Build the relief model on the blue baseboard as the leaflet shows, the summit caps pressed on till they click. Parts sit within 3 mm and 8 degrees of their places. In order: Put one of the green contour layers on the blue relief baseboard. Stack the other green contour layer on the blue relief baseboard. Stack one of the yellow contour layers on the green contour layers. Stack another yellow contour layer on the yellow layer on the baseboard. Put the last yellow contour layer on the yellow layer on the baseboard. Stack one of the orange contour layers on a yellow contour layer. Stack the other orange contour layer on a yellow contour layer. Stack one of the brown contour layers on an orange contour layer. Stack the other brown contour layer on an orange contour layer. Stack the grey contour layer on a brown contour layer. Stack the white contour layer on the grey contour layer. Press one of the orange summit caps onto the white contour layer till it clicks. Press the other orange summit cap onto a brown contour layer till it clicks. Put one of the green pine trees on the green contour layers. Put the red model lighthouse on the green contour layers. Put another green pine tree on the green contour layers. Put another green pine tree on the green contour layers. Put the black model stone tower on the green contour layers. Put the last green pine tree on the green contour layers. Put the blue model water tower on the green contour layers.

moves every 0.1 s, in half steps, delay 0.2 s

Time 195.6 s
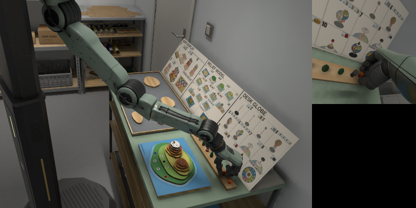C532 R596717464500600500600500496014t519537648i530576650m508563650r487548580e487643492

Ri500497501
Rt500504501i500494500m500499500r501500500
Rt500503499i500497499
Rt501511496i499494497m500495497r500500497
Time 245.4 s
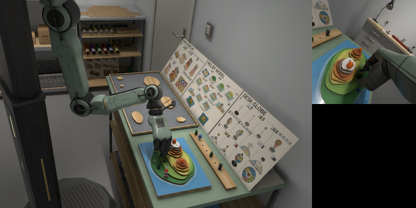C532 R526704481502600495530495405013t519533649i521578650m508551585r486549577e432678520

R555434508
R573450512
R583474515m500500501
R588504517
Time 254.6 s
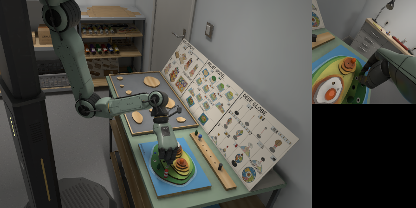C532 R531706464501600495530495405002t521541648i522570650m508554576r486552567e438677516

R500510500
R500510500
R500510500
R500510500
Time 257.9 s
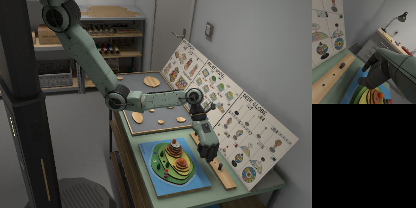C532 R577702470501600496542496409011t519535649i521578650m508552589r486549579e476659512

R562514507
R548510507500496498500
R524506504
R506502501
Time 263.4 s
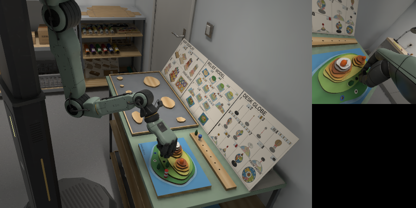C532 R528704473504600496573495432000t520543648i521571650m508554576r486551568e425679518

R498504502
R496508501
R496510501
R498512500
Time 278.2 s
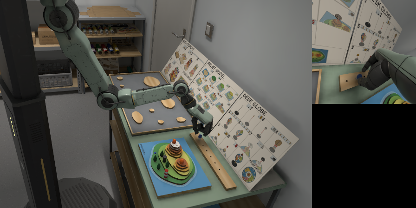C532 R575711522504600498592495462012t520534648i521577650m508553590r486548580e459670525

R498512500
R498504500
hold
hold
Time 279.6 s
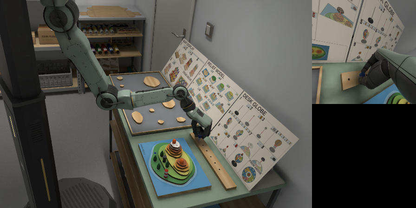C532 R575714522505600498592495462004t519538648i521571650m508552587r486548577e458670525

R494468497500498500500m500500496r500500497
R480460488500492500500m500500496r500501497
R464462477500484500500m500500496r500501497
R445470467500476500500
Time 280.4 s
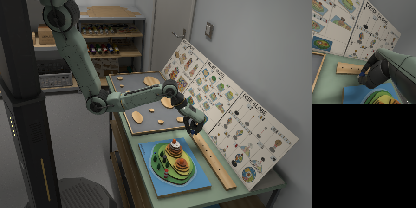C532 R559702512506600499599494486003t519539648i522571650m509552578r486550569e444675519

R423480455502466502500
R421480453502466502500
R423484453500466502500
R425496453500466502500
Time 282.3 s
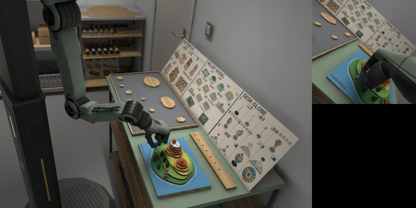C532 R519705488505600502589495546004t520539648i522571650m509554576r486552567e426679514

R500512500
R500512500
R500510500
R500510500
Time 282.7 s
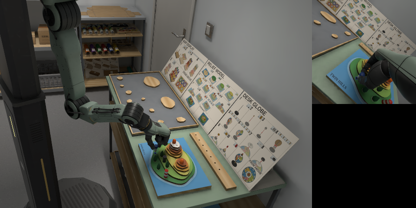C532 R519707488505600502589495546004t520539648i522571650m509554576r486552567e425679514

R500510500
R500508500
R500506500
hold
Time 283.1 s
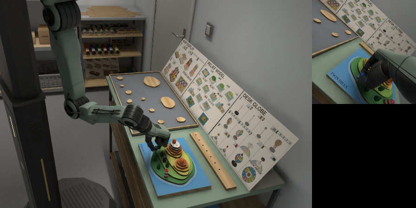C532 R519709488505600502589495546004t520539648i522571650m509554576r486552567e425679515

hold
hold
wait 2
R500504502t501506499i500494498
R500508502t499500500i500499500
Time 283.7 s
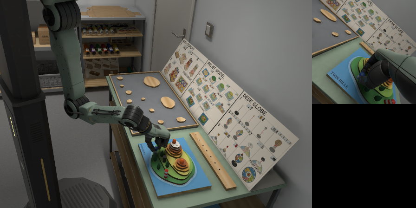C532 R519710488505600502589495546004t520539648i522571650m509554576r486552567e425679515

R500506500t500499500i500501500
hold
Rt501500500i500501500
Rt500499500i500501500
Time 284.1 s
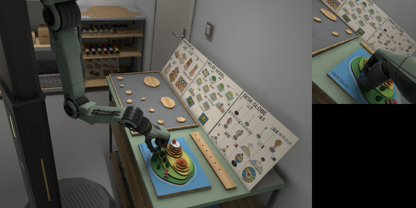C532 R519711488505600502589495546007t520537648i521572650m509554576r486552567e424679515

Rt500496500i499505500
R500498500t500496500i500504500
R498482500i499505500m500498503r500498503
R500462500m500499504r500497507
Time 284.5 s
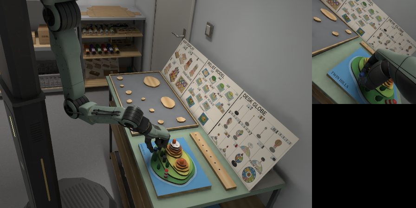C532 R519711488505600502589495546012t520534648i521576650m509554576r486552567e424679515

R500446500t499500500m500499509r500497508
R500438500m500500506r500499507
R500434500r500500505
R500438500m499500503
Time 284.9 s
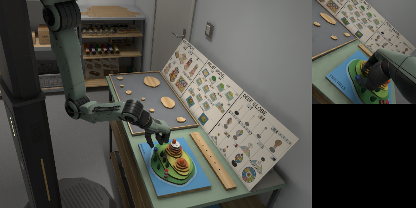C532 R519700488505600502589495546014t519533648i520579651m509552584r486548576e427679513

R500464500r500500502
Rm500500503
Rm500500503
R500500500
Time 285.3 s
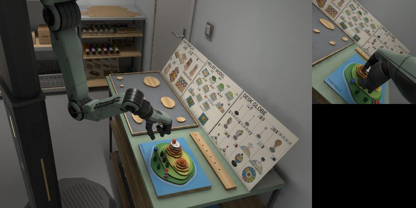C532 R519691488505600502589495546014t519533648i520579651m508552587r486549580e430678511

R499498496t500498500i500501499m500500502
R497492471t500495500i499504499
R495486440t500492501i499508500
R493482419t500490500i499510500
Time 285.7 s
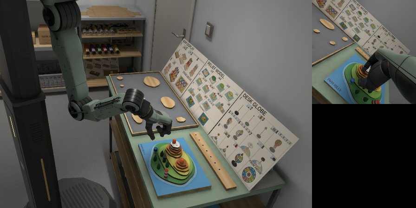C532 R519690485505600502589495546016t519531648i520581650m508552590r486549580e432678509

R492482411t500489500i499511500
R493482417t501490500i500510500
R493484429t500494500i500506500
R494488444t500497500
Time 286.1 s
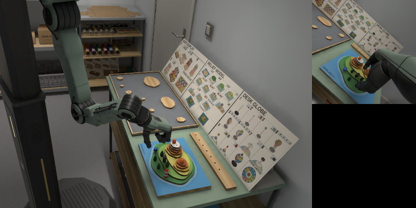C532 R517686466505600503589494546036t519519649i519594650m508552590r486549580e438674499

R496490458
R498494477
hold
hold
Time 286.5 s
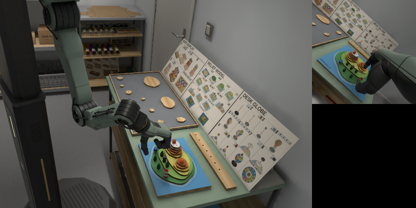C532 R516684457505600503589495546040t519516649i519597650m508552590r486549580e440672493

hold
hold
hold
hold
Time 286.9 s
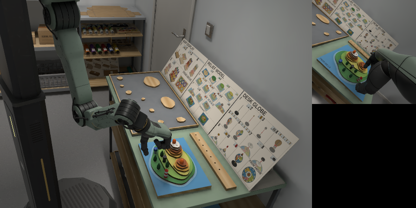C532 R516684457505600502589495546040t519516649i519597650m508552590r486549580e440672493

hold
hold
R500500502
hold
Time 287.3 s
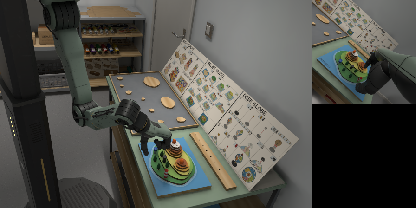C532 R516684457505600502589495546040t519516649i519597650m508552590r486549580e440672493

hold
hold
hold
hold
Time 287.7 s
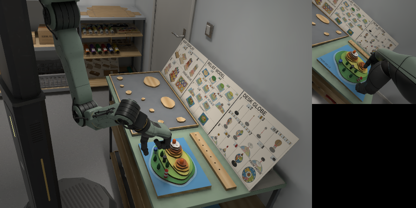C532 R516684457505600502589495546040t519516649i519597650m508552590r486549580e440672493

done
